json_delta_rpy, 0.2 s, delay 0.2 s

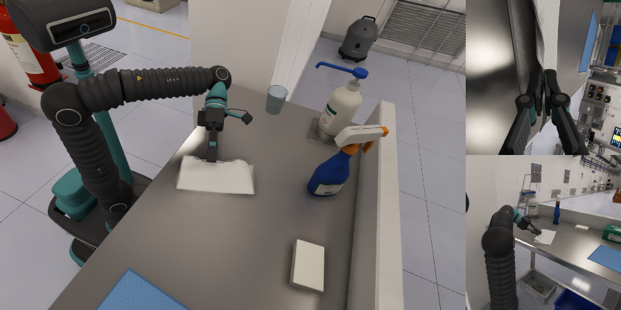R 400 89 906, 32 -82 -47, 18 -44 88, 1. Camera 573 -294 1410, -19 63 -76, 92 38 9

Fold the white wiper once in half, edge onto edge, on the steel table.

{"arm": {"grip": 0.13}}
